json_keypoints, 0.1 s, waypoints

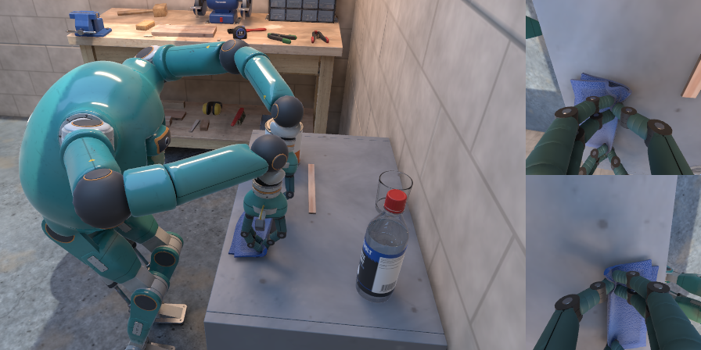R 490 -335 32, -5 0 -100, -100 0 5, 0, tips 0 -7 145, 12 6 145, -12 8 146. L 498 -203 34, -12 -25 -96, 99 -1 -12, 0, tips 0 6 144, 12 -7 145, -12 -4 147. Camera 554 -989 683, -8 81 -58, 99 10 1
{"right": {"points": [496.0, -334.8, 151.8, 500.4, -335.0, 31.4, 480.4, -335.0, 32.4], "thumb": [0.0, -6.6, 144.7], "index": [11.5, 6.4, 145.3], "middle": [-11.5, 7.6, 146.1]}, "left": {"points": [512.0, -173.7, 149.1, 507.8, -203.5, 32.5, 487.9, -203.3, 34.9], "thumb": [0.0, 6.3, 144.3], "index": [11.5, -7.4, 144.6], "middle": [-11.5, -4.4, 146.8]}}

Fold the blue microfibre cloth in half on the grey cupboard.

{"right": {"points": [521.4, -335.3, 148.0, 530.4, -336.2, 27.9, 510.4, -336.2, 28.1], "thumb": [0.0, 30.9, 115.6], "index": [11.5, -22.8, 127.4], "middle": [-11.5, -23.0, 127.7]}, "left": {"points": [538.0, -172.8, 145.1, 537.9, -203.3, 28.7, 518.0, -203.1, 30.3], "thumb": [0.0, -30.0, 116.3], "index": [11.5, 19.2, 128.4], "middle": [-11.5, 28.2, 125.6]}}
